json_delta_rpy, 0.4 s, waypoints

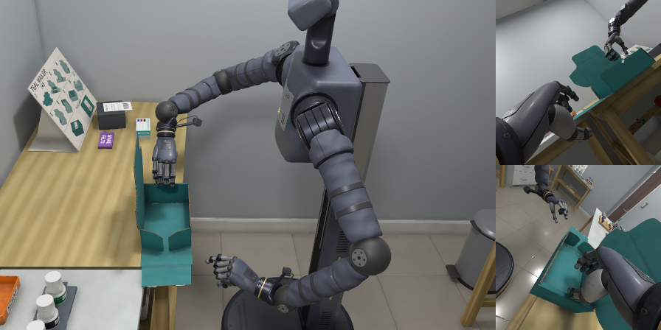R 457 -56 919, 0 13 -99, 0 99 13, 39, tips 15 20 124, 21 74 126, 4 74 125, -13 74 121, -27 77 109. L 320 267 819, 79 -37 -50, -43 25 -87, 43, tips 15 -7 125, 15 -86 126, 6 -43 74, -9 -40 66, -21 -39 60. Base. Camera 396 1326 1880, -11 -83 -54, -99 9 7

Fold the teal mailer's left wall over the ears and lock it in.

{"right": {"position": {"x": 0.0, "y": -0.3, "z": 0.1}, "rotation": {"roll": -0.1, "pitch": 0.0, "yaw": 0.0}, "thumb": {"thumb_x": -0.2, "thumb_y": -0.2, "thumb_z": 0.0}, "index": {"index_x": 0.5, "index_y": 0.2, "index_z": 0.0}, "middle": {"middle_x": 0.0, "middle_y": -0.6, "middle_z": 0.3}, "ring": {"ring_x": 0.0, "ring_y": 0.2, "ring_z": 0.0}, "little": {"little_x": -0.1, "little_y": 0.2, "little_z": 0.0}}, "left": {"position": {"x": 3.7, "y": 17.2, "z": -35.9}, "rotation": {"roll": -5.4, "pitch": -6.0, "yaw": 16.5}, "grip": 0.44, "thumb": {"thumb_x": 0.1, "thumb_y": 0.0, "thumb_z": 0.0}, "index": {"index_x": 0.2, "index_y": 0.7, "index_z": -0.8}, "middle": {"middle_x": 0.0, "middle_y": 0.0, "middle_z": 0.1}, "ring": {"ring_x": 0.0, "ring_y": 0.0, "ring_z": 0.1}, "little": {"little_x": 0.6, "little_y": -0.1, "little_z": -0.6}}}
